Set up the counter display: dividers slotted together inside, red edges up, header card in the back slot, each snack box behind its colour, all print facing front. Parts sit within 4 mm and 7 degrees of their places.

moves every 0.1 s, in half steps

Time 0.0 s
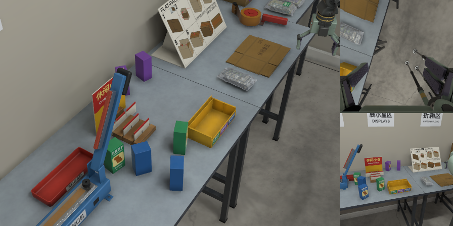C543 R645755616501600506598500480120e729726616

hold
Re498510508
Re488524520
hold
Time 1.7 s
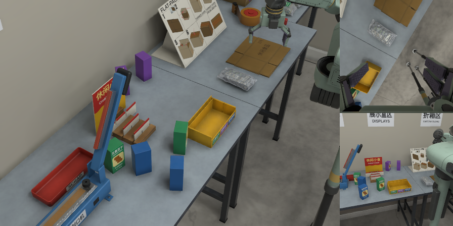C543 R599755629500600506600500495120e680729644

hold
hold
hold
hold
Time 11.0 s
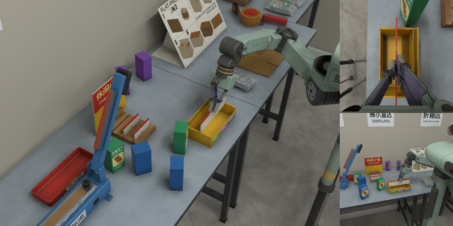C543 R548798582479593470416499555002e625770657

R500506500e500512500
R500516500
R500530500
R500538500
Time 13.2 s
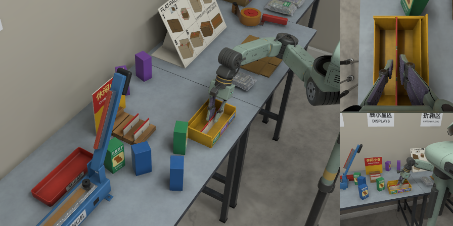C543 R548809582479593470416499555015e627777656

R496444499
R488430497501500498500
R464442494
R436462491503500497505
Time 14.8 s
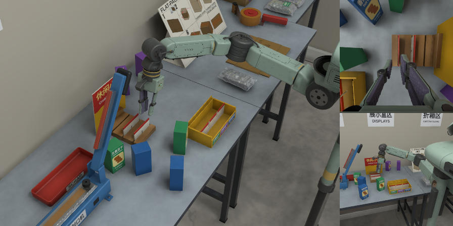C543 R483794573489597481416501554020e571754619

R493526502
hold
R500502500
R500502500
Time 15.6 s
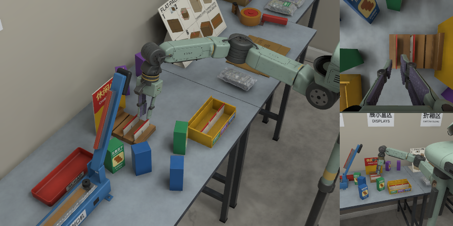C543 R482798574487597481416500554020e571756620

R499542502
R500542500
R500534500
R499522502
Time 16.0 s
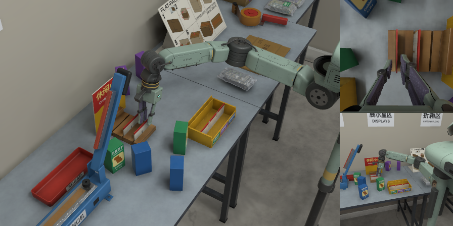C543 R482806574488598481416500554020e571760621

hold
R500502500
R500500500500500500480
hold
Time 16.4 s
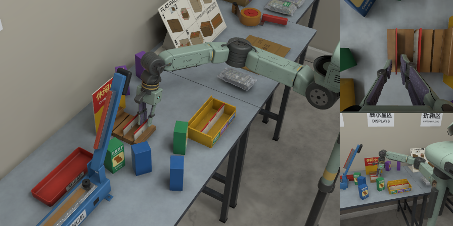C543 R482808574488598481416500554019e571761621

hold
hold
hold
hold
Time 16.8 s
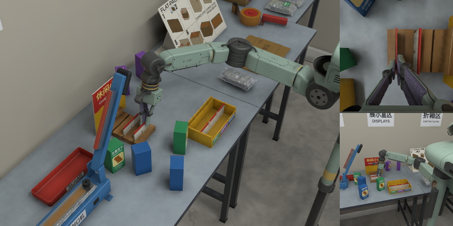C543 R482808574488598481416500554002e571761621

hold
hold
hold
hold
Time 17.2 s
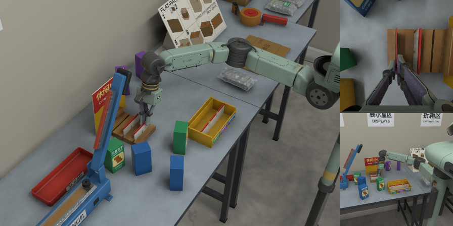C543 R482808574488598481416500554002e571761621

R500484500
R500464500
R502438501e496476493
R508424500500504500500
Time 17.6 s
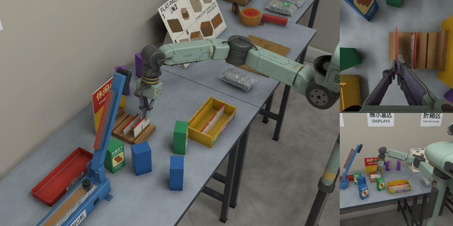C543 R482798574488597481416500555002e571758620

R529430506502518499500
R555448513504534495500
R578466519504548493500
R594480521504558493500
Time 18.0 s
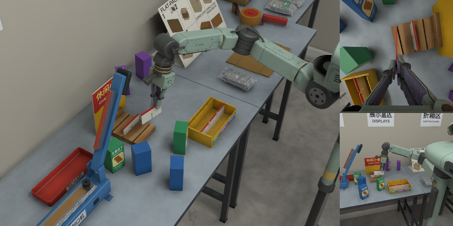C543 R495788577486598488435500576002e578751627

R600488521502562494500
R603488524501564496500
R604490522501564496500
R602492520503564497500
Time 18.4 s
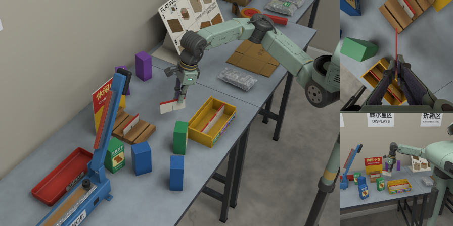C543 R517785582483599496477500597002e593746640

R605496516502564499500
R607500511502562501500
R608506507499560502500
R607510502499560502500e564482524
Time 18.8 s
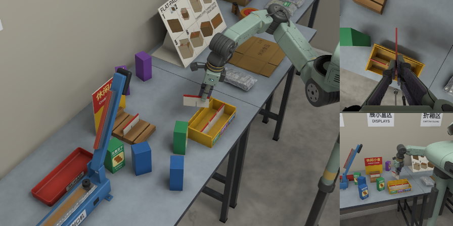C543 R541786584481598506524499597002e609740647

R606512500501558504500
R598516498501554504500
R569530498499536502500
R529538500498516499500
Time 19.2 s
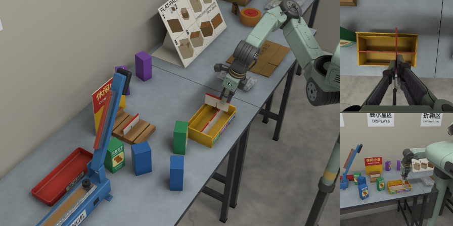C543 R558791583481597512553500585002e620736650

R506528500
hold
hold
hold
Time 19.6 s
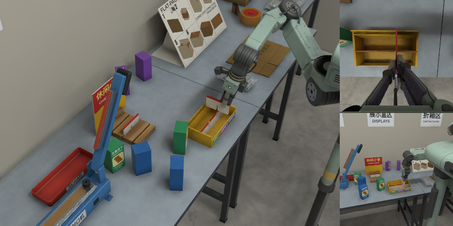C543 R558793583482598512554500584002e620737651

R501508498501500502500
R503518497
R501526496
R500532500
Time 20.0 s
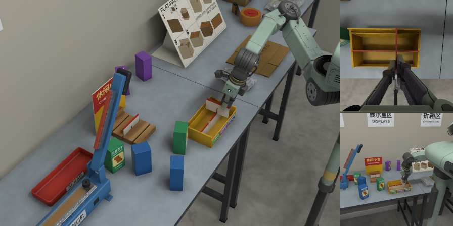C543 R558797583481597513554500584002e620738651

R500538500
R500542500
R500540500
R500536500
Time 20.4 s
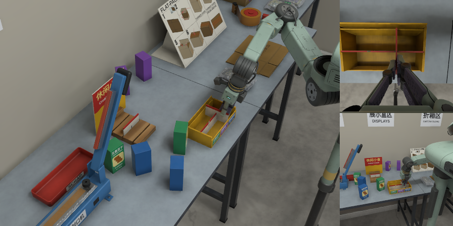C543 R558806583481597513554500584002e619741652

R501528498
R500516500
hold
R500502500
R500502500
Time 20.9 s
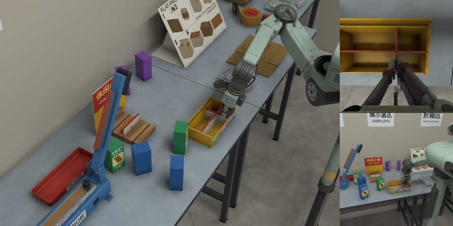C543 R559809583481597513554500584002e618743652

hold
R500502500500500500510
R500502500500500500509
hold
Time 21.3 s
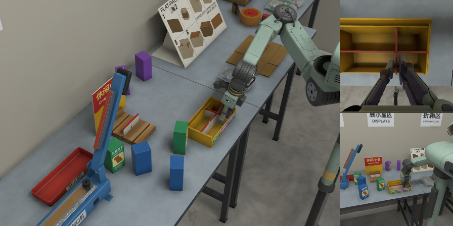C543 R559809583481597512554500584014e618743652

hold
hold
hold
R500484500
R498464499e502490499
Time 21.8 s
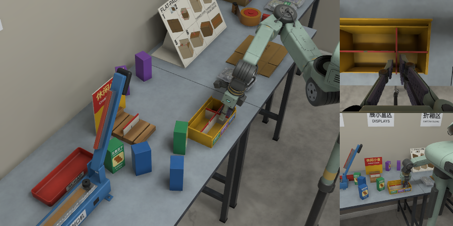C543 R559808583481597513554500584015e618742652

R492442500501496498500e501484496
R477434500499488498505
R446450500499472498500
R416472498497456497500
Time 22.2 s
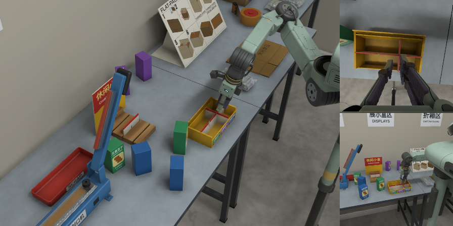C543 R553796583480598510545500589019e617740651

R395490496497446497500
R391494497497444497500
R389496497496442499500
R387496498495440503500
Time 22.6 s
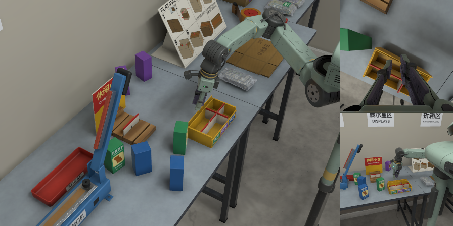C543 R530794582482598499505502600020e604745646

R387496498496440505500
R388496499496442507500
R387496496495442509500
R385498498495440511500
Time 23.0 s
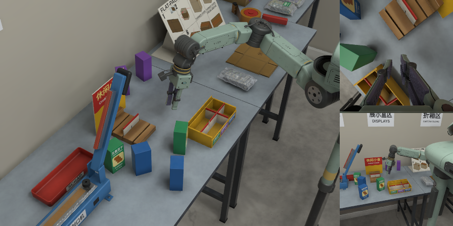C543 R505792582482597487462505592020e590751639

R385498498496440514500
R389498497496444514500
R387496496496444515500
R395502498496448515500
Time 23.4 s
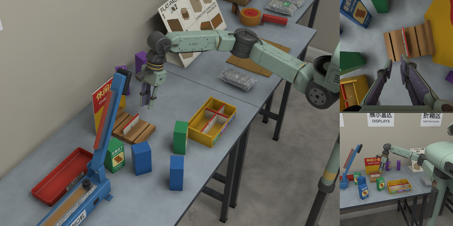C543 R481791581482595475426504567020e575755625

R432522498499466512500
R471536498500486508500
R491526502
hold
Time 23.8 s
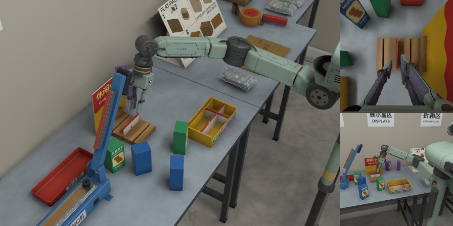C543 R472796581482594471416500554020e570758618

hold
hold
R499518502
R499534502
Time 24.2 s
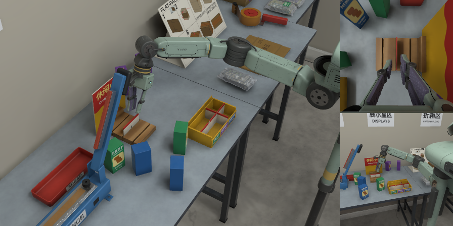C543 R472798581481594471416500554020e570758618

R499544502
R499544502502500501500
R500536500
R500522500
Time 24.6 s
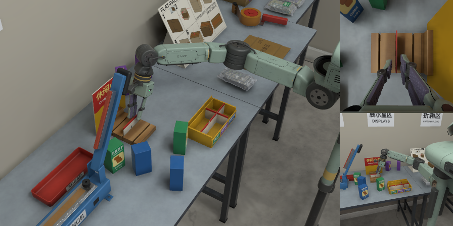C543 R472806581481594472416500554020e570763619

R500510500
R500504500
hold
R500500500500500500480
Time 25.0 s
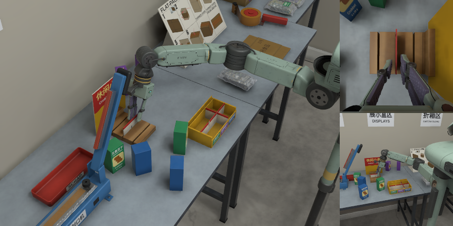C543 R472808581481594472416499554020e570764619

hold
hold
hold
hold
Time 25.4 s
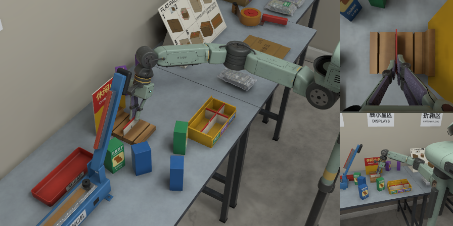C543 R472808581481594472416499554003e570764619

hold
hold
hold
hold
hold
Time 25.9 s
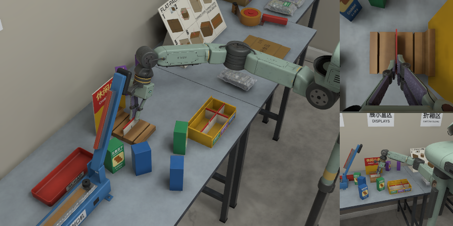C543 R472808581481594472416499554002e570763619

R500484500
R500464500
R502436499500502500500
R509420498501506498500
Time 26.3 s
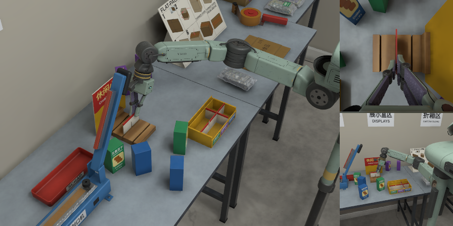C543 R472801581481594472416499555002e570760619

R531428494501518496500
R555448488504532493500
R579468484505548491500e542478551
R596480481505558491500
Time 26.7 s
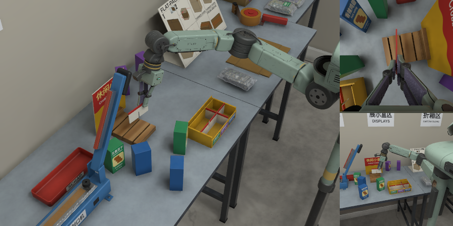C543 R480789579479595478428500569002e577752626

R603486478504560493500
R605488479504562493500
R603490480504562495500
R603492480503562497500
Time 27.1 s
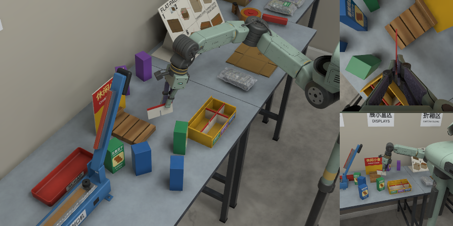C543 R503786575475597492466500594002e588745636

R606496483502562501500e542464522
R608500486501562502500e539466517
R609506486501562504500e539464515
R609512488501560504500e535462508
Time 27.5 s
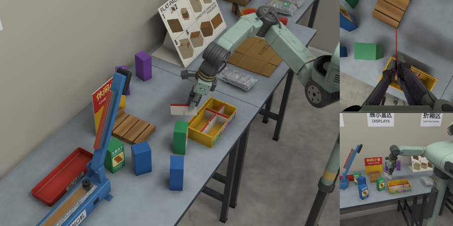C543 R529785571472596507518498598002e598737640

R608516490500558506500e534462505
R602520492502556509500e525468501
R568530496500538506500e503502503
R530538496499516502500e484536506
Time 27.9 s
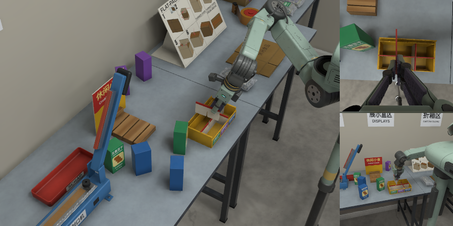C543 R549790569470594519552500585002e603732641

R509528498e484536506
R502510499500502500500
hold
hold
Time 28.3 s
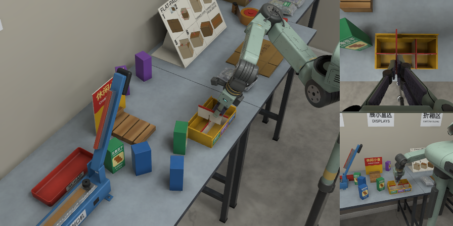C543 R550793569471594519555500584002e600736642

R500510500
R500518500
R501526498
R500530500
